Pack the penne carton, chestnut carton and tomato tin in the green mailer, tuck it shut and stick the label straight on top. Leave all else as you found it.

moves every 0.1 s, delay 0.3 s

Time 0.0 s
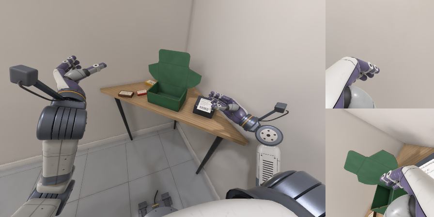C543 R560578343406485532530513594096t515488623i521606624m504606625r487607622l472604602e588636241 L442536337532483593595504469096t515512623i521394624m504394625r487393622l472396602e414616262 E482543

hold
R500498500 L500498500
R500491500e500491500 L500491500e500491500
R500483500e500482500 L500483500e500482499
R500476500e501477501 L500476500e500476501
R500473500e503477503 L500473499e501475504
R500474500e502478502 L500474500e501476503
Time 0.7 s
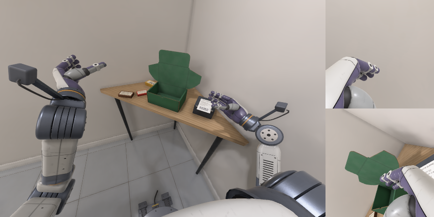C543 R560578343406485532530514594096t515488623i521606624m504606625r487607622l472604602e588636241 L442535337532483593595504469096t515512623i521394624m504394625r487393622l472396602e414616263 E482543

R500477500e501478501 L500476500e501477502
R500479500e500479499 L500479500e500479500
R500479500e500479500 L500479500e500479499
R500482500e497479497 L500483500e499481496
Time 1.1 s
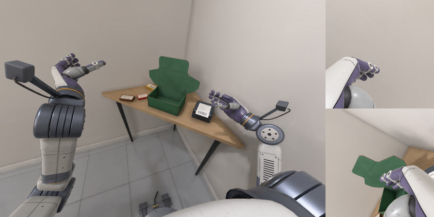C543 R560576343406485532530513594096t515488623i521606624m504606625r487607622l472604602e589637242 L442534337532483593595504469096t515512623i521394624m504394625r487393622l472396602e414616264 E482543

R500489500e495484496 L500490500e499487494
L500497500
hold
hold
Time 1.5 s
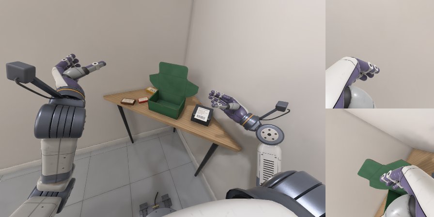C543 R560577343406485532530513594096t515488623i521606624m504606625r487607622l472604602e588636242 L442535337532483593595504469096t515512623i521394624m504394625r487393622l472396602e414615264 E482543

hold
hold
hold
R500500500 Lr500503501
